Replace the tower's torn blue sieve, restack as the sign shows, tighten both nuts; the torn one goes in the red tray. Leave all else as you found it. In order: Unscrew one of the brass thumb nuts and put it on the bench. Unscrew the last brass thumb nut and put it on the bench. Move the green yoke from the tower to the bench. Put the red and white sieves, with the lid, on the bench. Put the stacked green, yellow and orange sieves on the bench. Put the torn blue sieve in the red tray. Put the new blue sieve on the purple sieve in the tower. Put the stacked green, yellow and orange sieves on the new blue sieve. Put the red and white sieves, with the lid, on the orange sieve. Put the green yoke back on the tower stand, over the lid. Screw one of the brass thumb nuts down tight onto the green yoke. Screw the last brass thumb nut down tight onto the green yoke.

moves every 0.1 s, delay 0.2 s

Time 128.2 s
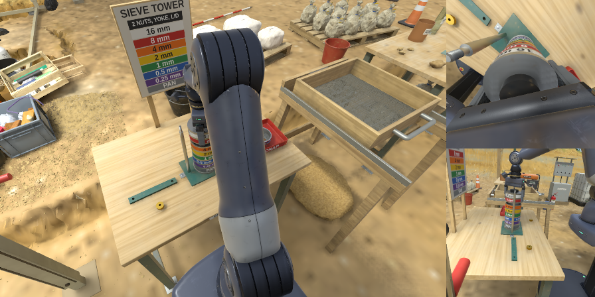C549 R479645398500600500499500600102e501542329

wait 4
R501504499
R501509499
R501509499
R501506499
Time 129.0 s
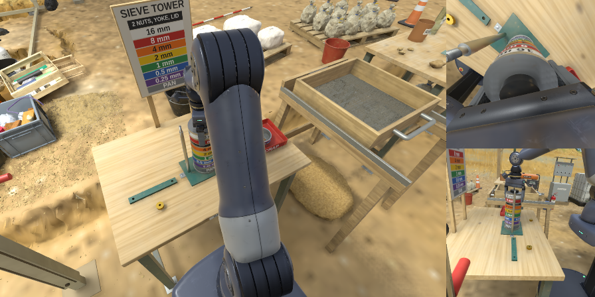C549 R479647397500600500499500600102e500543330

R501503499
hold
hold
R501501499500500500510
hold
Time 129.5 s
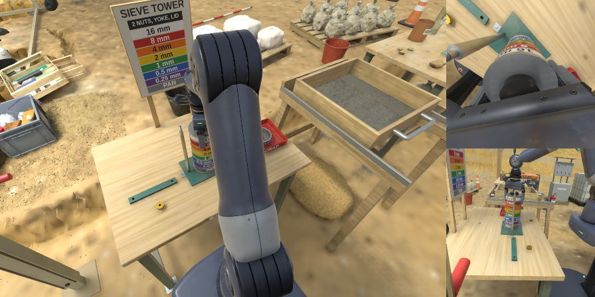C549 R480649397500600500499500600102e500543330

hold
R500499500
hold
hold
hold
